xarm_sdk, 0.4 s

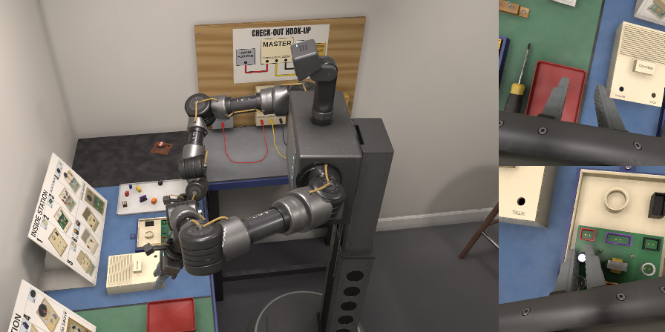R 539 -7 40, 46 25 -85, 48 -88 0, 11. L 544 283 155, 47 6 -88, 13 -99 0, 36. Base. Camera 276 1252 1382, -1 -78 -63, -100 1 0
right.set_servo_cartesian([539.2, -6.8, 39.7, 180.0, -31.2, 28.5])
right.set_gripper_position(84)
left.set_servo_cartesian([544.1, 283.1, 154.9, 179.8, -28.2, 7.4])
left.set_gripper_position(278)
base.move(0.0, 0.0, 0.0)

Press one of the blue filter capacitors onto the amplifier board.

right.set_servo_cartesian([538.8, -6.2, 42.6, 180.2, -30.2, 28.5])
right.set_gripper_position(3)
left.set_servo_cartesian([546.2, 283.3, 154.3, 179.8, -28.0, 7.4])
